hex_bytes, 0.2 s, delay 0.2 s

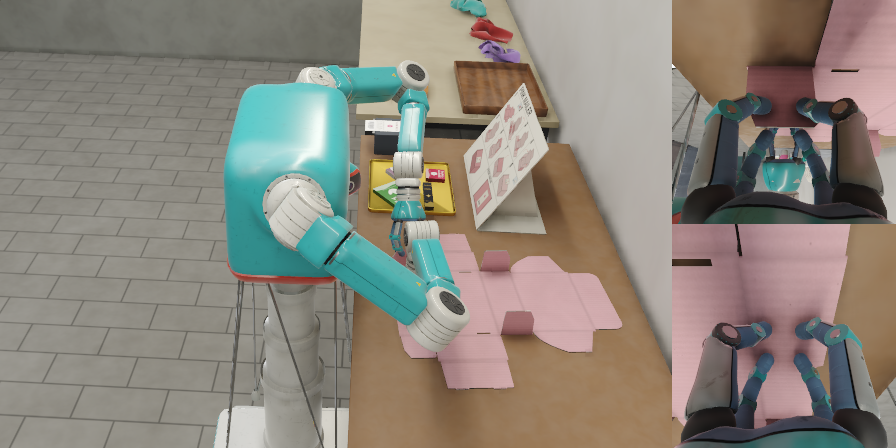R 214 1159 1346, 2 100 0, -74 1 68, 35, tips 0 -25 124, 24 0 123, 0 24 123, -24 0 123. L 205 1103 1504, 2 84 -54, 67 39 63, 37, tips 0 25 123, 25 0 123, 0 -25 123, -25 0 123. Base. Camera 1174, 1 56 83, 100 -2 0

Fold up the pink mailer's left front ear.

8008008008008008009668008008008008008008008008008008008007A87AB8C676189D803B56800800800800800800800800800800800800800800800
